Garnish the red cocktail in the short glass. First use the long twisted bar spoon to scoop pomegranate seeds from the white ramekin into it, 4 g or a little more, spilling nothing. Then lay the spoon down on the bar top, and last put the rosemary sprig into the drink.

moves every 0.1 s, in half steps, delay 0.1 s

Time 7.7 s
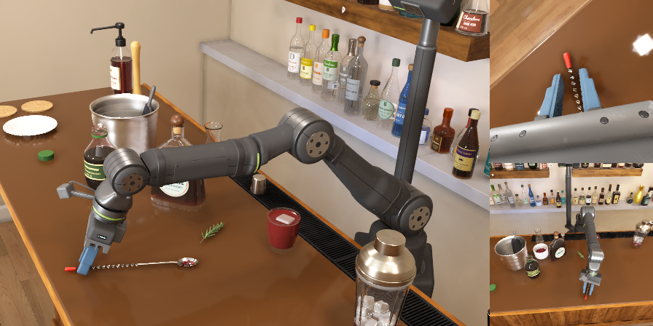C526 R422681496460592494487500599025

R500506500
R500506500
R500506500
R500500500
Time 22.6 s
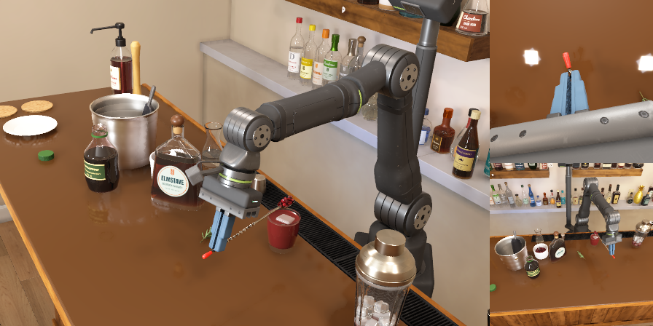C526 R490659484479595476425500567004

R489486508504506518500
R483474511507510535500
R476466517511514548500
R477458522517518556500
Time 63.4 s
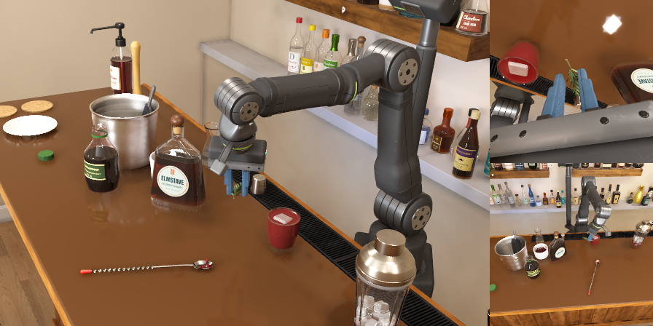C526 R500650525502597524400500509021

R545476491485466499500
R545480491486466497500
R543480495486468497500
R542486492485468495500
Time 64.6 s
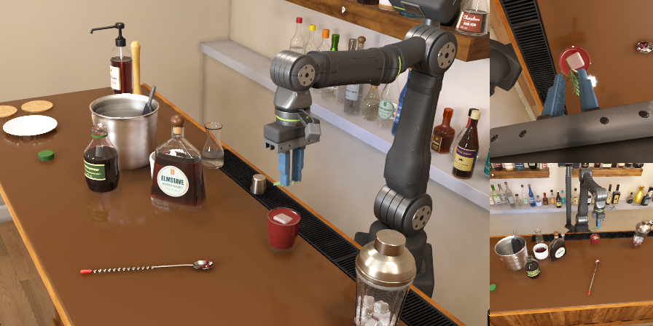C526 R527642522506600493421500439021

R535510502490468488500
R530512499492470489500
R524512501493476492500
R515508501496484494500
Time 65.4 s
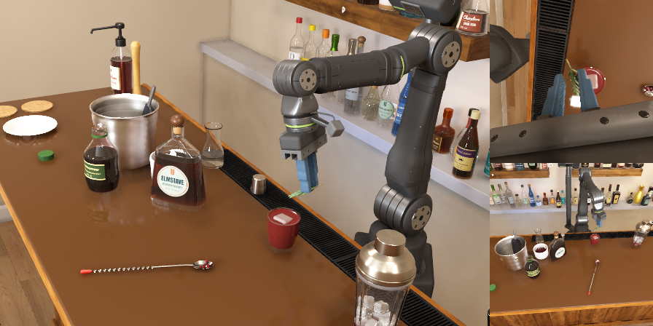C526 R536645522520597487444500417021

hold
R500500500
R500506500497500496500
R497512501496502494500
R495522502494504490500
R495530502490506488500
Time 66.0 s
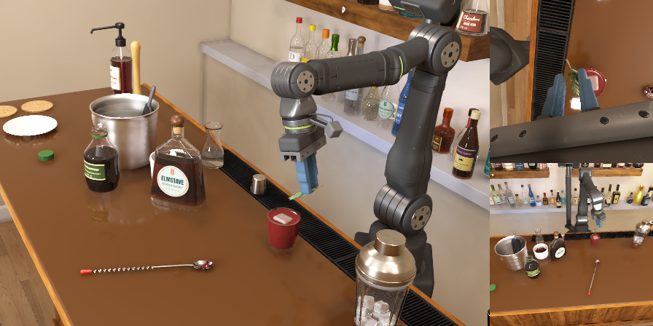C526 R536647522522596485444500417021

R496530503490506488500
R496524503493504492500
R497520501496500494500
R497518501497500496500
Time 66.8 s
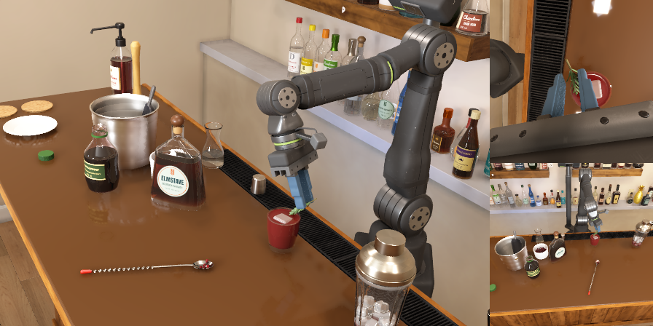C526 R535656522530592477441499420021

R493504492
R494502490503500504500
R496500491504500506500
R496500494505500507500
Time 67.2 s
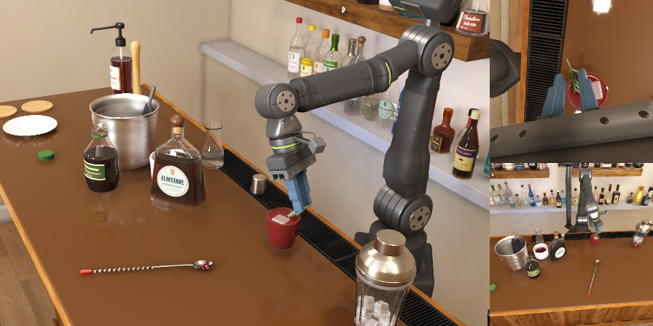C526 R534657521529593478441500420021

R496502495508500511500
R499504497511500517500
R500506500515500523500
R499506502517500524500
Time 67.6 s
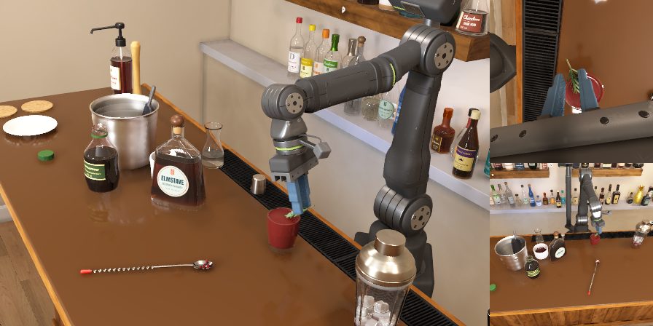C526 R533657520521596484441500420021

R498506504519500525500
R500506504517500524500
R498508504516500522500
R495508504513500518500
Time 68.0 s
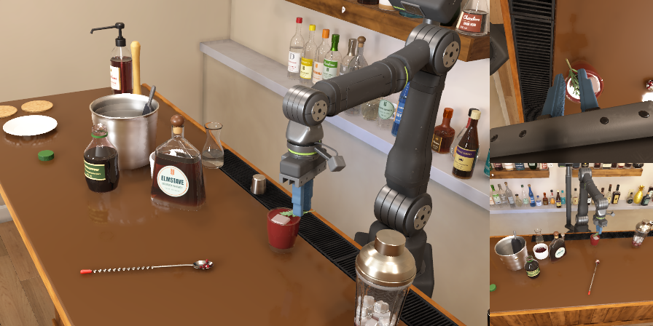C526 R533659520503600497441499419021

R498506504509500513500
R499502502507500508500
R499502502
hold
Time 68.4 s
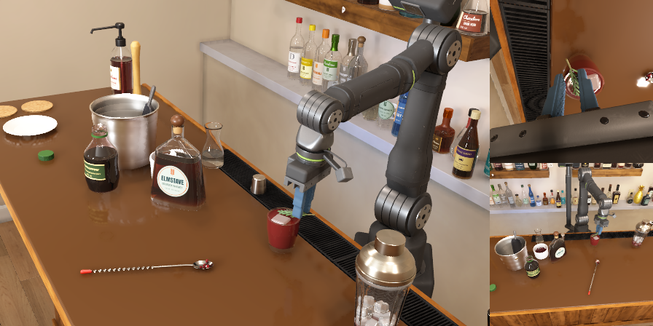C526 R533660521493600505441500419021

hold
hold
hold
hold
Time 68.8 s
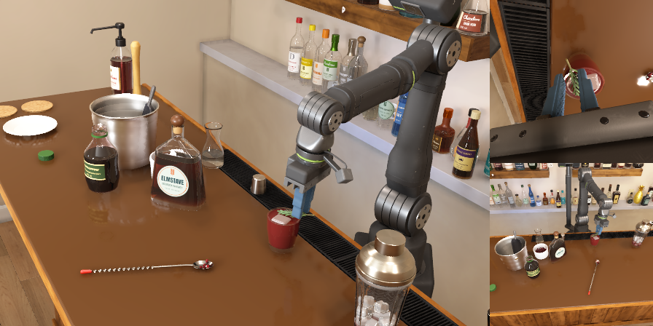C526 R532660521493600505441500419021

hold
hold
hold
R500500500500500500517
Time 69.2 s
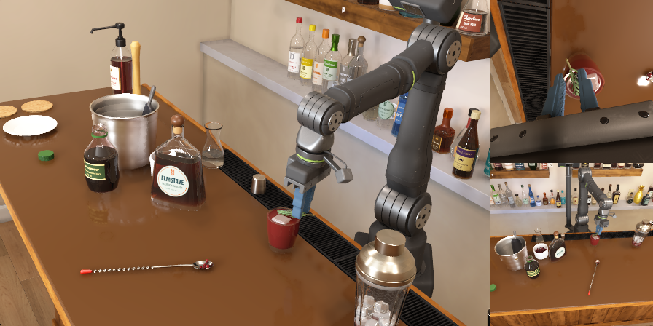C526 R532660521493600505441500419021

hold
hold
hold
hold
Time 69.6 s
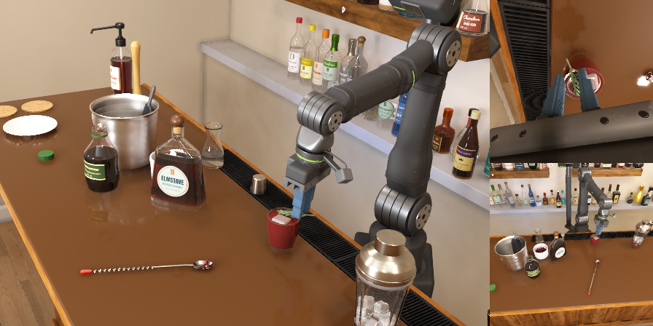C526 R532660521493600505441500419031

hold
hold
hold
R501494498
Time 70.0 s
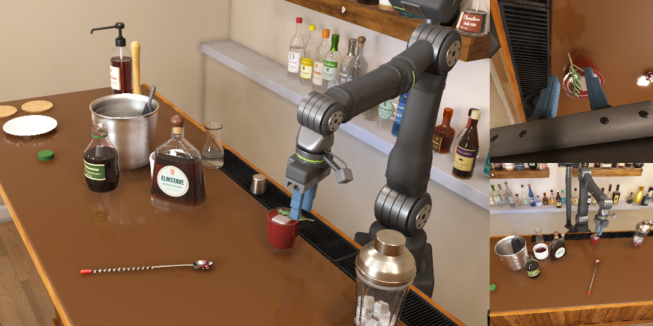C526 R532660521493600505441500419038

R505486496500500500504
R511472492
R517458489500500500508
R529446479
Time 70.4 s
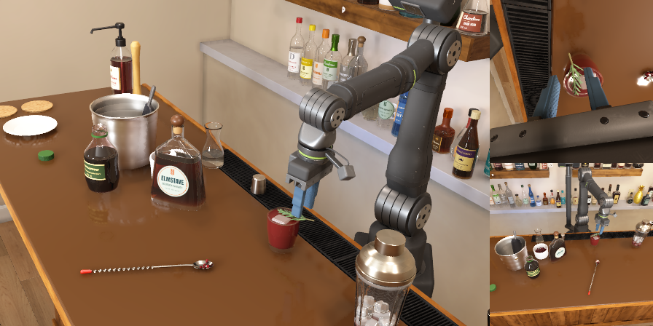C526 R534656520493600505441500419046

R540438471500500500503
R546436467
R546440467
R533458474
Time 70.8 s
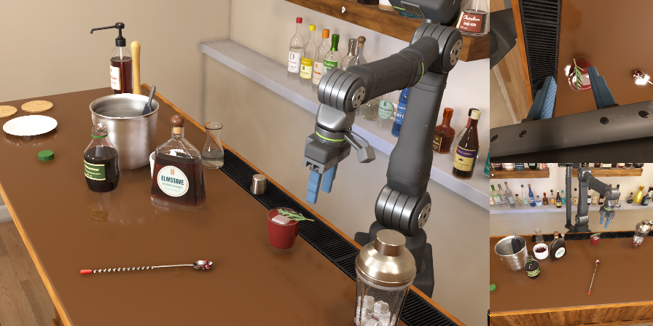C526 R541644515492600505441500419049

R522474484
R511488492
hold
hold
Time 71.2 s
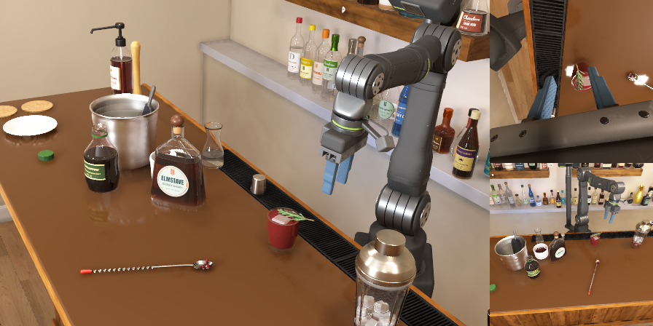C526 R547637511493600505441500419049

hold
hold
hold
hold
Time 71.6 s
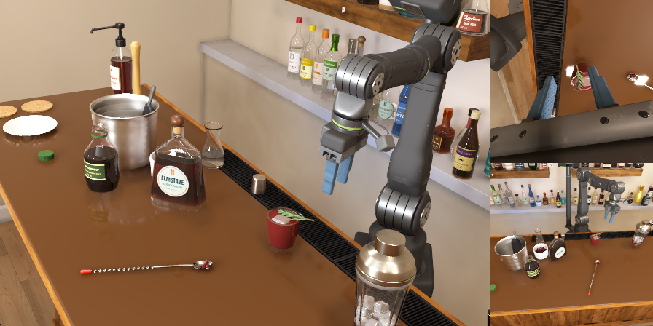C526 R547637511493600505441500419049

hold
hold
hold
hold
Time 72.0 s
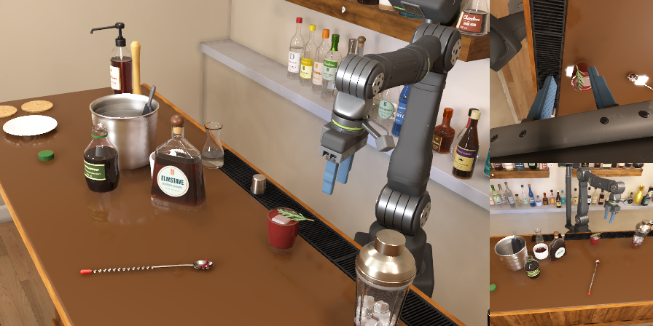C526 R547638511493600505441500419049

done
